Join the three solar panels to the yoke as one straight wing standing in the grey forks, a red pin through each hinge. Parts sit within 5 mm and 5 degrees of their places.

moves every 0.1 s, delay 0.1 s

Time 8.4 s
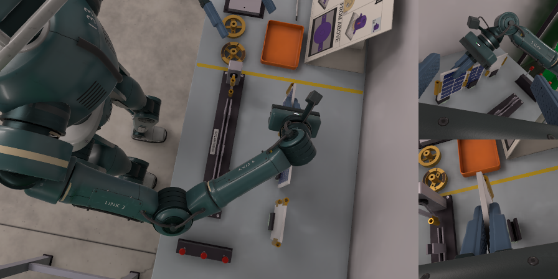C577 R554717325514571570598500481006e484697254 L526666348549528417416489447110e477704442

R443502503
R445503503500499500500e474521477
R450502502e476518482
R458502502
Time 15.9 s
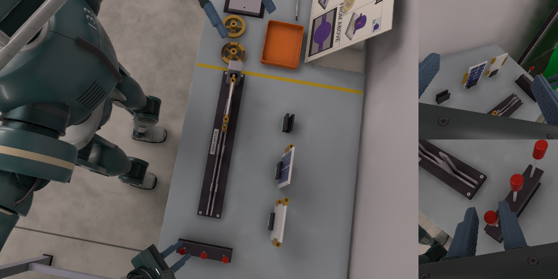C577 R488734232555573541557503418026e398649202 L526666348549528417416490447110e477704442

hold
hold
R500499500500500500475
hold
hold
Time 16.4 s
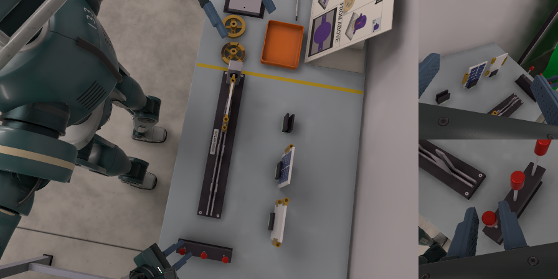C577 R488736232555573540557502418026e399650201 L526666348549528417416490447110e477704442

hold
hold
hold
hold
hold
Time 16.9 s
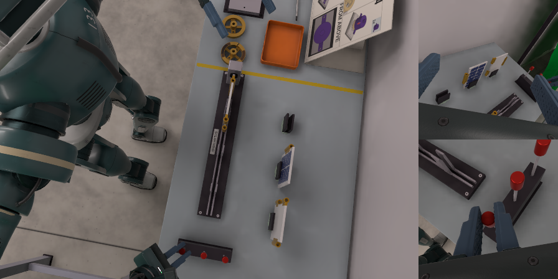C577 R488736232555573540557502418015e399650201 L526666348549528417416489447110e477704442

hold
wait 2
Re496504500
hold
Re494507500
